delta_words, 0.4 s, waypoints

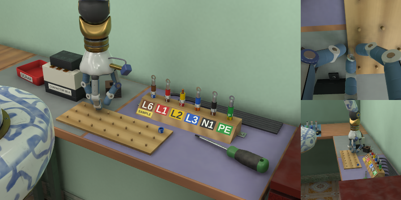R -129 501 901, 0 100 0, -90 0 -43, 19, tips 0 -18 147, 15 8 146, -15 9 147. Base. Camera 1243, 0 48 88, 100 -1 0

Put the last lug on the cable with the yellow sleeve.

R down 1 tipaway 0 close 10t500506500i496498501m505497500 B500500500
